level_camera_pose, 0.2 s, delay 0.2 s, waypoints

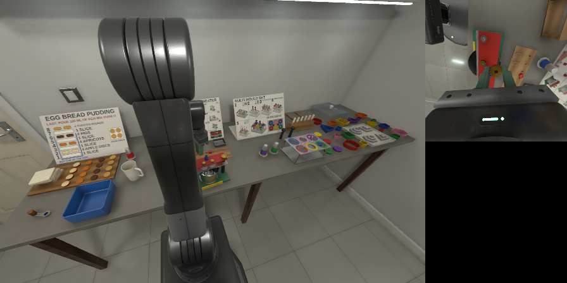R -67 493 510, 0 100 0, -56 0 83, 27. Base. Camera 685, 0 65 76, 100 0 0
R483623377500600500444500583027 B500500500

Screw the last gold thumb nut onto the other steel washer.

R474625364500600499412501547000 B500499500
